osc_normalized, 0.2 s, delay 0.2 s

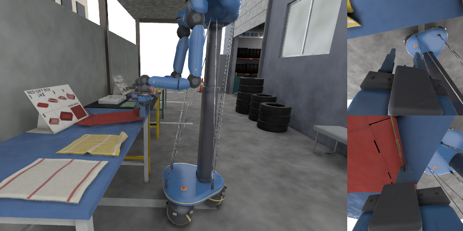R 466 -145 873, 11 3 -99, -95 -30 -11, 2. L 382 198 913, 0 1 -100, -47 -88 -1, 50. Base. Camera 332 1422 1232, -11 -96 -26, -99 11 3

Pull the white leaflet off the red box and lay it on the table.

[0.000, 0.000, 0.000, 0.000, 0.000, 0.000, 1.00, 0.000, 0.000, 0.000, 0.000, 0.000, 0.000, -0.07, 0.002, 0.001, -0.001]
